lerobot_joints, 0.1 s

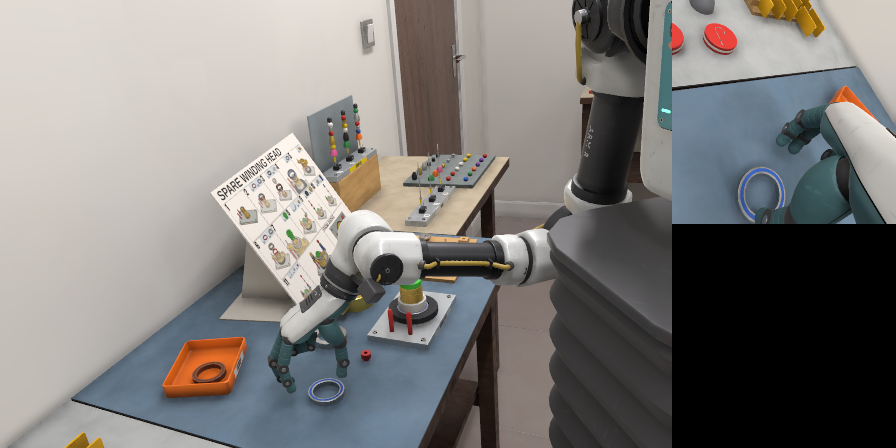R joints -5 14 110 12 -67 3, 419 -289 42, 0 0 -100, 100 3 0, 62, tips 14 8 125, 24 85 126, 6 85 126, -10 40 66, -21 39 59. Torso joints 440. Base. Camera 426 442 567, -9 -93 -37, -98 15 -13
{"j1.pos": -5.4, "j2.pos": 13.9, "j3.pos": 110.2, "j4.pos": 12.0, "j5.pos": -67.1, "j6.pos": 3.4, "grip.pos": 65, "thumb_x.pos": 14.4, "thumb_y.pos": 8.1, "thumb_z.pos": 124.6, "index_x.pos": 24.0, "index_y.pos": 84.8, "index_z.pos": 125.6, "middle_x.pos": 6.5, "middle_y.pos": 85.3, "middle_z.pos": 125.6, "ring_x.pos": -9.7, "ring_y.pos": 40.1, "ring_z.pos": 65.7, "little_x.pos": -21.3, "little_y.pos": 39.0, "little_z.pos": 59.2, "t1.pos": 439.9, "forward.pos": 0.0, "left.pos": 0.0, "turn_left.pos": 0.0}

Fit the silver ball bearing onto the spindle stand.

{"j1.pos": -5.9, "j2.pos": 14.2, "j3.pos": 110.1, "j4.pos": 12.1, "j5.pos": -66.7, "j6.pos": 3.6, "grip.pos": 65, "thumb_x.pos": 14.5, "thumb_y.pos": 7.9, "thumb_z.pos": 124.6, "index_x.pos": 24.0, "index_y.pos": 85.0, "index_z.pos": 125.6, "middle_x.pos": 6.5, "middle_y.pos": 85.5, "middle_z.pos": 125.6, "ring_x.pos": -9.8, "ring_y.pos": 40.2, "ring_z.pos": 65.9, "little_x.pos": -21.6, "little_y.pos": 38.7, "little_z.pos": 58.5, "t1.pos": 439.9, "forward.pos": 0.1, "left.pos": 0.1, "turn_left.pos": 0.0}
